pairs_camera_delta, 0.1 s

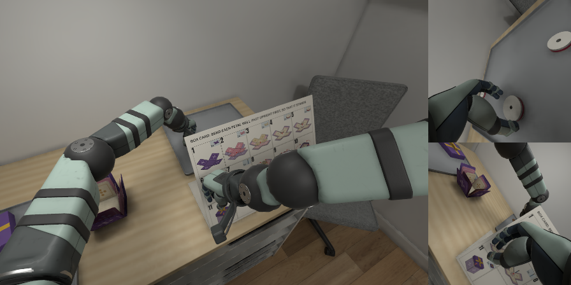R 4 139 479, 0 69 73, -61 -57 54, 14, tips 12 26 105, 20 53 105, 5 53 105, -8 34 55. L -102 -20 819, -10 67 74, -32 68 -66, 57, tips 12 -4 104, 20 -74 105, 6 -74 105, -8 -34 55. Base. Camera 613, 0 -69 -72

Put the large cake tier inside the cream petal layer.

R: position x=+0 y=+0 z=+0 grip=+1 thumb thumb_x=+0 thumb_y=-1 thumb_z=+0 index index_x=+0 index_y=+0 index_z=-1 middle middle_x=+0 middle_y=+0 middle_z=+0 ring ring_x=+0 ring_y=+0 ring_z=+0 | L: position x=+1 y=+9 z=+9 grip=+1 thumb thumb_x=+0 thumb_y=+0 thumb_z=+0 index index_x=+0 index_y=+1 index_z=+0 middle middle_x=+0 middle_y=+1 middle_z=+0 ring ring_x=+0 ring_y=+0 ring_z=-1 | base forward=+0 left=+0 turn_left=+0.0
